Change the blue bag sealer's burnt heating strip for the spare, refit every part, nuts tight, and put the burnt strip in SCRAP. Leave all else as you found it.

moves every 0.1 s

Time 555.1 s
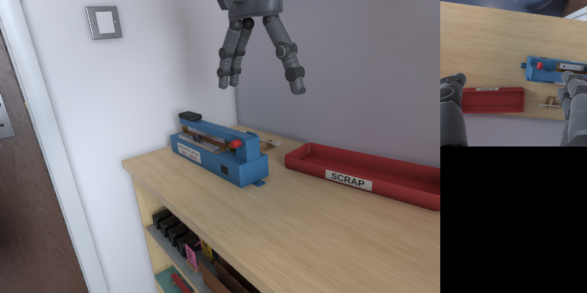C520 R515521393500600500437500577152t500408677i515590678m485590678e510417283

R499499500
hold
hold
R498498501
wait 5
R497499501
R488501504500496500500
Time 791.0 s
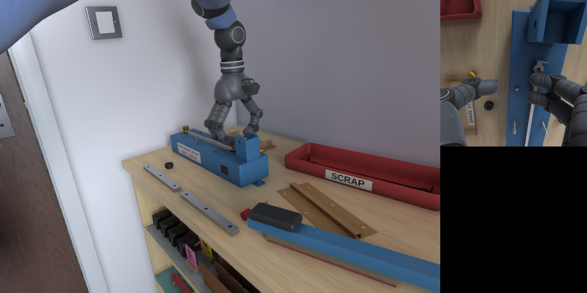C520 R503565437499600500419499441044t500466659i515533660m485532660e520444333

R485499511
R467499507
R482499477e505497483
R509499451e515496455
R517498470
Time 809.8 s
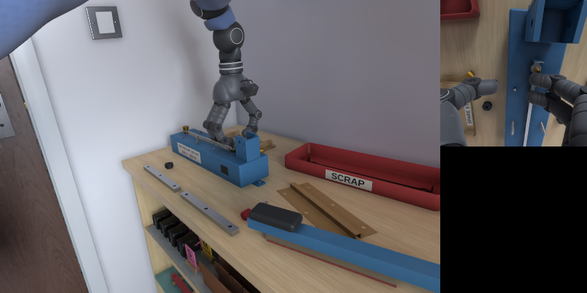C520 R502565436499600500419499441044t500466659i515533660m485533660e521445333

R503499504
R504499508
R485499511
R468498507
R483498477e505496483
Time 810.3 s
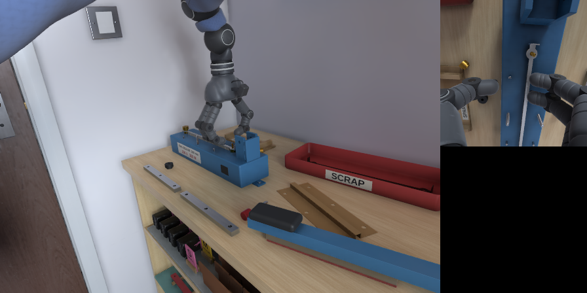C520 R496565438500600499419499441044t500466659i515532660m485533660e519446337

R509498451e515496454
R517498470
R510500507
R501500523
R497499518
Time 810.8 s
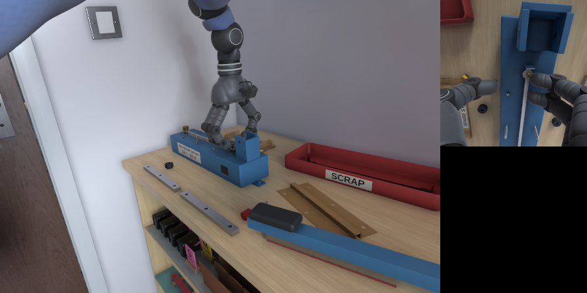C520 R501565433499600499419499441044t500466659i515534661m485533660e522445330

R500498510
R504499507
R503499505
hold
hold
hold
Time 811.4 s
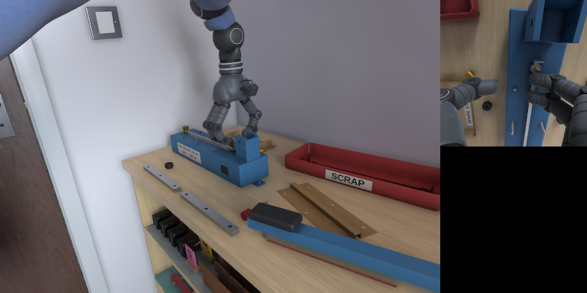C520 R502565436499600500419499441044t500466659i515533660m485533660e521445333

R499493500
R499487500
R499484500
R500485501500502500500
R507491508499510502500e498501507
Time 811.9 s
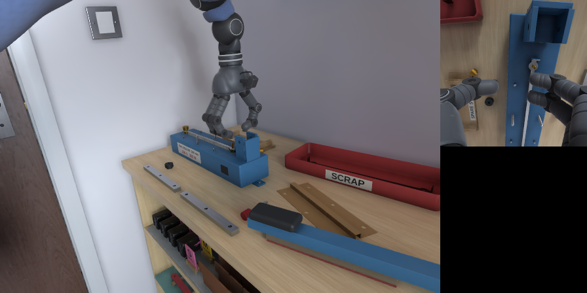C520 R503560436499600500418499442044t500466659i515532660m485533660e520443332

R515498516498519504500t500505500i500496500m500496500
R519504520498524504500t500512500i500488500m500488500
R519507519498526505500t500505499i500496499m500496499
R519508518499526505500t500501500i500498500m500498500
R520509518499525505500t500501500i500496500m500495500
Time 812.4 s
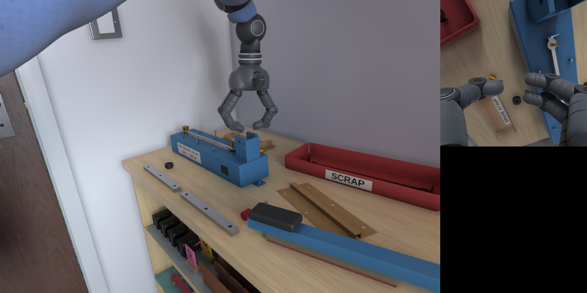C520 R512562446490599498402489482030t500473658i515526660m485526660e522452339

R519512518500525505500t500501500m500496500
R518516517501523505500t500503500i500495500m500495500e510527508
R512520512501516503500t500501500i500499500m500499500
R505520506501509501500t500508496i500493497m500493497
R501512502t500502500i500499500m500499500
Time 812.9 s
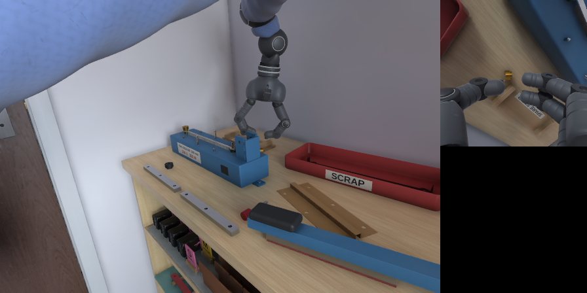C520 R520572454482598503403482517021t500477658i515520660m485520659e526464343

Rt500504499i500496499m500496499
Rt500499502i500503501m500502502
Ri500502501
R498500500
R498508500
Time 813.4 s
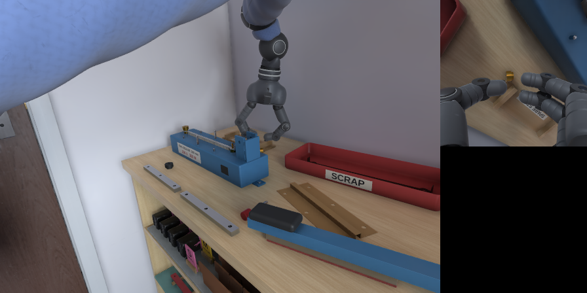C520 R520573454482598503403482517019t500479658i515520660m485520660e526465343

R498515500
R499515500
R498510500
R496504500
R494500501
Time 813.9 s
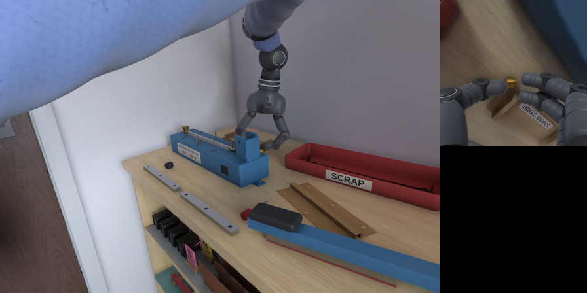C520 R520579454482598503403482517019t500479658i515520660m485520660e528469343

R492498501
R492498501
R492499501
R492499501
R492499501
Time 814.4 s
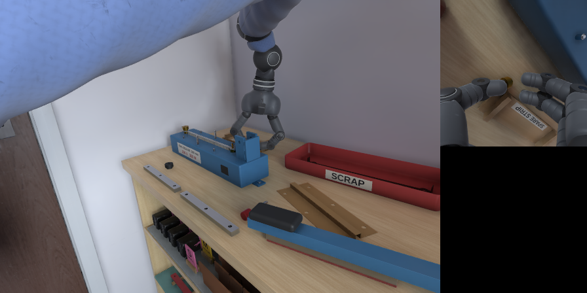C520 R516579455482598503403482517019t500479658i515520660m485520660e528469343

R493497501
R498494500
R503490499
R505488499
R503489500
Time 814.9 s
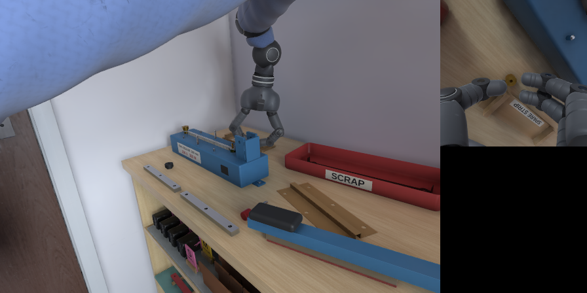C520 R516576454482598503403482517019t500479658i515520660m485520660e527468343

R501493500
hold
hold
hold
R498499500498510495500
R497500501496520490500t500498500i500502500m500502500e494495508
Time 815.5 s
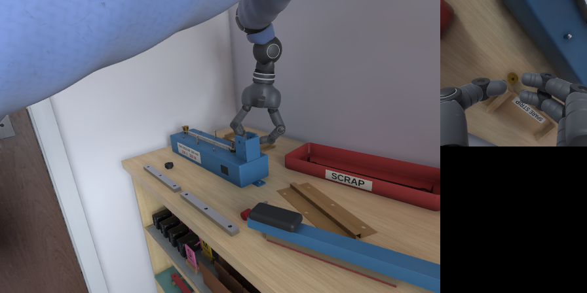C520 R517575454485599503404485523019t500478658i515520660m485520660e527467343

R496502501496521488500e486484515
R497504501496518490500t500499500i500501500e484484518
R498502500497511494500
hold
R500499500
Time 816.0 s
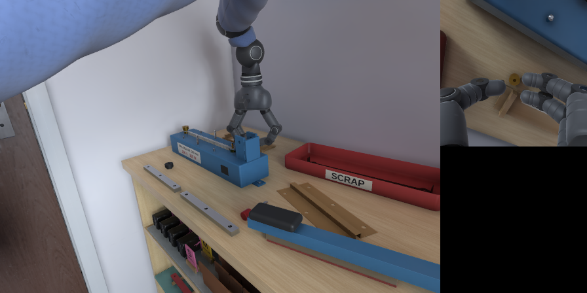C520 R516576454500600500412500548022t500477658i515522660m485522660e521461348

R499499500500500500500
R498500501
R498510501
R498519501
R499517500
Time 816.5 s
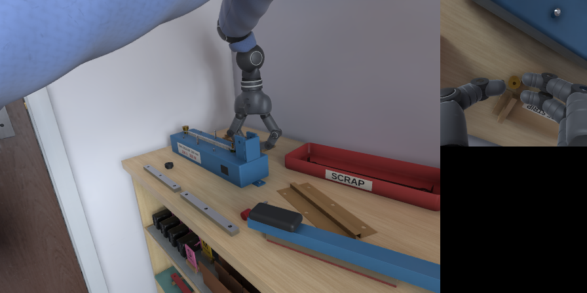C520 R516581455499600500412500548022t500477658i515522660m485522660e522464349

R499509500
R499502500
hold
Rt500505500i500496500m500496500
Ri500495500m500495500
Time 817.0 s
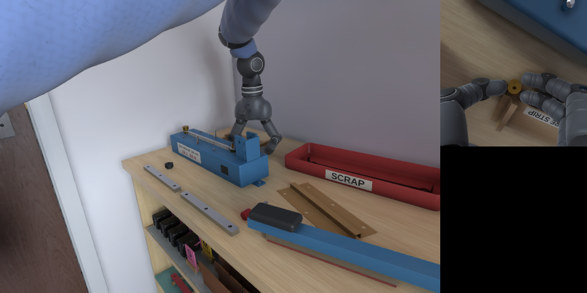C520 R516584455499600500412500548020t500478658i515521660m485521660e523466350

Rt500505500i500495500m500495500
Rt500503500i500495500m500495500
Rt500499500i500495500m500495500
R498499500i500499500m500499500
Rt500500499i500500499m500499499
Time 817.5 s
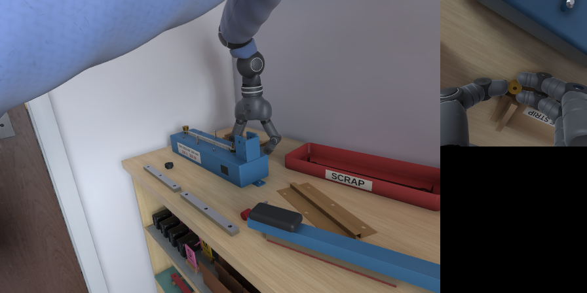C520 R516584455499600500412500548011t500481658i515515660m485515660e523466350

Rt500504498i500499498
R499498500i500499499m500499499
R499496500i500498499m500498499
R499492500m500497499
R499489500
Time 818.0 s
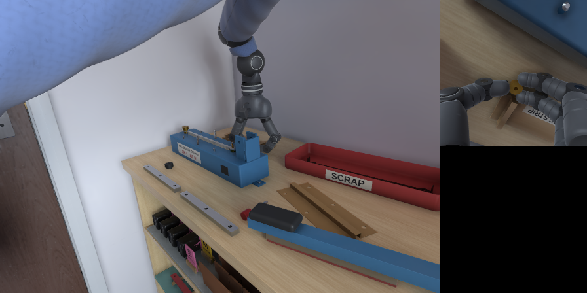C520 R516583455499600500412500548009t500483657i515515659m485515660e523465349

R499487500i500497499
R499485500
R498484500t500503499
R498489500i500498500
hold
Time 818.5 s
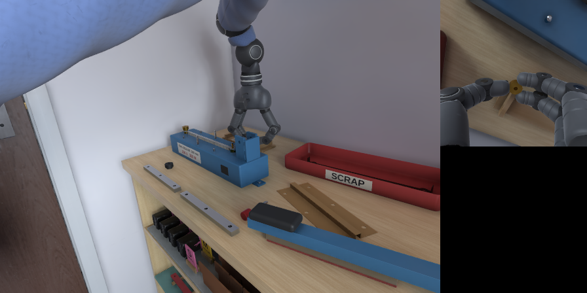C520 R516576455500600500412500548008t500483658i515514660m485514660e522461348

hold
hold
R499486500e496492501
R497472498500498500500
R491464488500491500500
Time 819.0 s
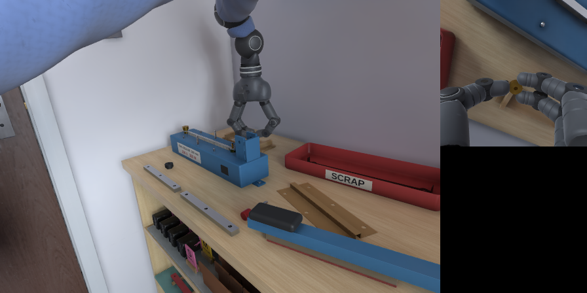C520 R516569454499600500411499545008t500483658i515514660m485514660e520457347

R484466476500483500500
R479474467500476500500
R476484462499472500500e501479469
R474492460499470500500e501481469
R475496462499471500500e503486470
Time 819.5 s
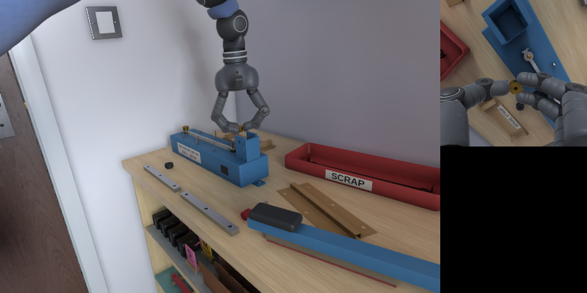C520 R505559434501600500400501498008t500483658i515514660m485514660e521444330

R480504470499477501500e505495477
R486510479499484501500
R492508489499492501500
hold
R498499500500500500500
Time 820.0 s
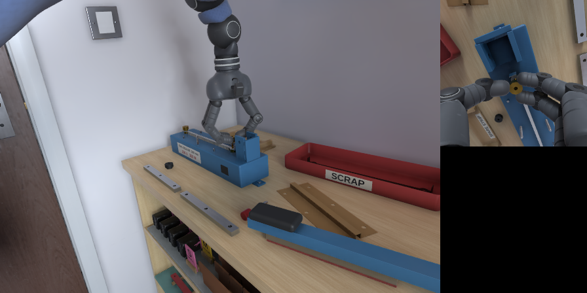C520 R500562426500600500402500478008t500483658i515514660m485514660e523443323

R498499500500500500500
R499499500
R499501501
R499503501
R498505500
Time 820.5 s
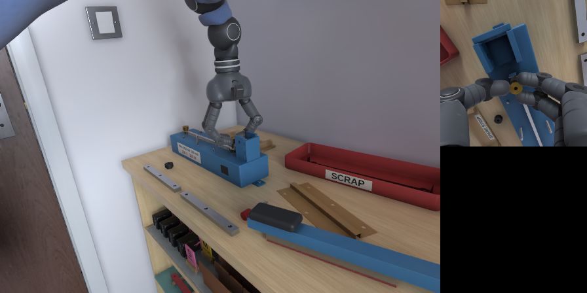C520 R500563426500600500402500478008t500483658i515514660m485514660e523444324

R498506500
R499506500
R499505500
hold
R499500500
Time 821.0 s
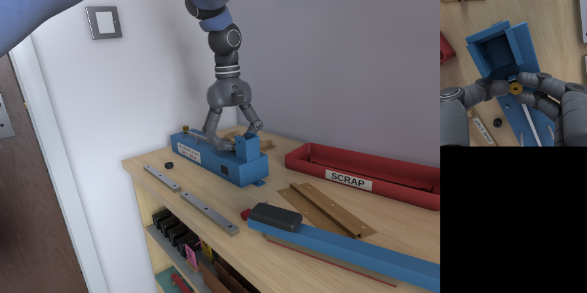C520 R500566426500600500402500478008t500483658i515514660m485514660e524445324

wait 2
Rt500502500i500498499
Rt500501500i500499500m500499500
Rt500499500i500501500m500501500
Rt500498500i500502500m500502500
Rt500496500i500504500m500504500
Rt500495500i500505500m500505500
Rt500488501i500514500m500513500
Rt500487500i500515500m500515500
hold
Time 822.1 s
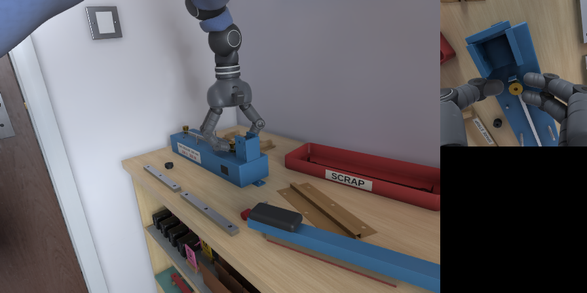C520 R500566426500600500402500478033t500471659i515527660m485527660e524446324

Rm500506500
R498498500500498500500t500498501
R498497500500488500500t500499501
R498496501500478500500
R499495505500474500500e493491505
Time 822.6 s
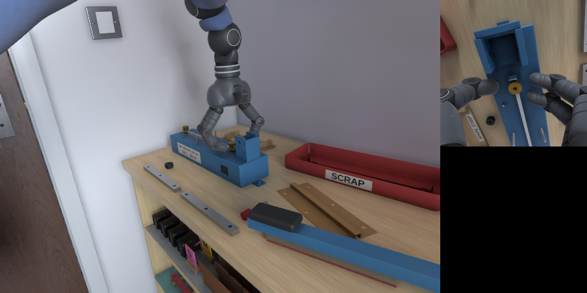C520 R500566426499600500408499462044t500466659i515532660m485532660e523444324

R500495509500476499500
R503496513500485499500
R505499513
R503500512
R499499512
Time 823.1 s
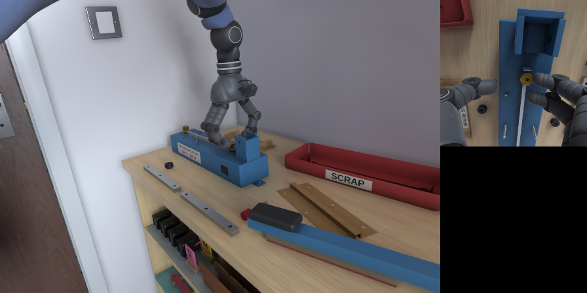C520 R501564432500600499419499441047t500466659i515538661m485532660e520442330

R500500513i500494499
R505500512i500492499
R510500510i500490498
R509500510i500487497
R489501510i500484496
